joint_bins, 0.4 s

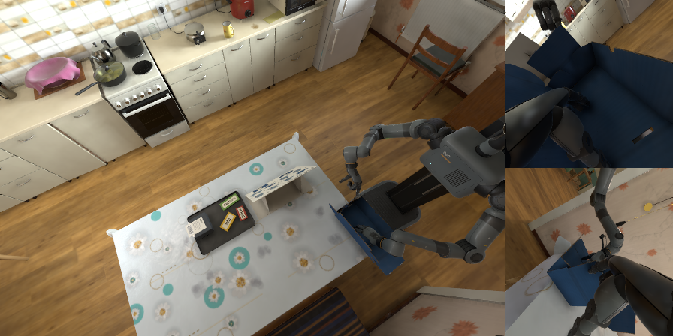R joints 11 41 -3 119 84 -76 -75, 533 -180 142, 47 23 -85, -17 97 17, 72, tips 17 -13 122, 29 107 123, 6 44 75, -13 40 67. L joints 31 35 -34 95 70 -70 -46, 569 92 18, 8 1 -100, -12 99 0, 96, tips 17 13 122, 29 -106 123, 6 -107 124, -18 -107 121. Torso joints 595. Base. Camera 1182 35 1403, -13 -43 -89, -90 42 -7

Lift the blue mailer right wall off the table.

149 128 107 123 120 118 156 193 128 128 128 128 128 128 128 128 128 128 128 128 128 128 128 128 128 128 128 255 128 128 128 128 128 128 128 128 128 128 128 128 128 128 128 128
